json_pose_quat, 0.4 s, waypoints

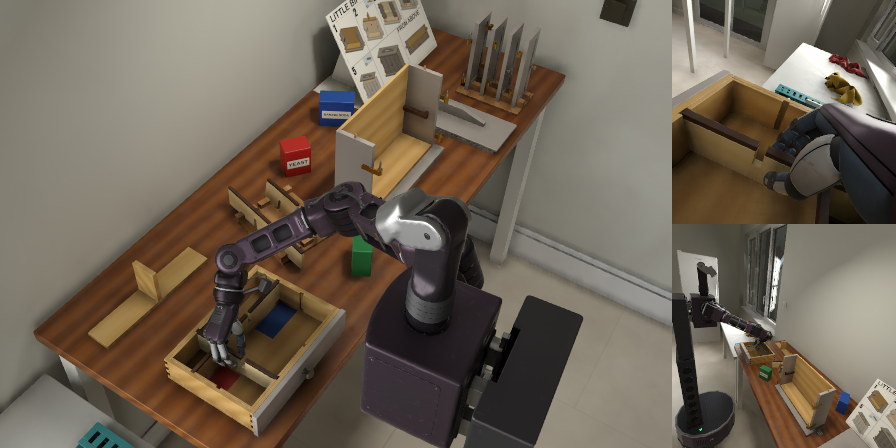R 448 -58 55, -38 9 -92, 13 99 4, 18, tips 13 24 104, 20 54 105, 6 55 105, -8 33 53, -18 33 48. Base. Camera -134 668 1396, 31 -62 -72, -88 -47 2
{"arm": {"position": [0.448, -0.058, 0.055], "rotation": [0.198, -0.058, -0.978, -0.032], "gripper": 0.018, "thumb": [0.013, 0.024, 0.104], "index": [0.020, 0.054, 0.105], "middle": [0.006, 0.055, 0.105], "ring": [-0.008, 0.033, 0.053], "little": [-0.018, 0.033, 0.048]}, "base": [0.000, 0.000, 0.000]}

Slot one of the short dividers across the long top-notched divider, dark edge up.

{"arm": {"position": [0.448, -0.058, 0.067], "thumb": [0.013, 0.024, 0.105], "index": [0.021, 0.055, 0.106], "middle": [0.006, 0.054, 0.105], "ring": [-0.008, 0.033, 0.055], "little": [-0.017, 0.033, 0.048]}, "base": [0.000, 0.000, 0.001]}
